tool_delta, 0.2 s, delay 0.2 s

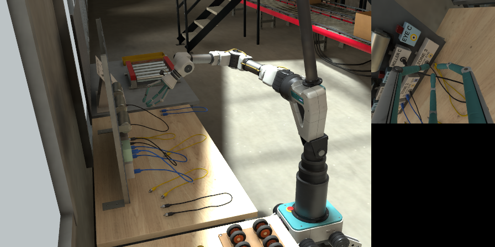R -264 810 1996, -76 62 -19, 60 78 15, 24, tips 0 -18 199, 16 9 199, -15 9 200. Base. Camera 986, -3 43 90, 100 7 0

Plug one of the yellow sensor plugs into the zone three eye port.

R500499496501500500499t500501500i499500500m501500500 B471501501
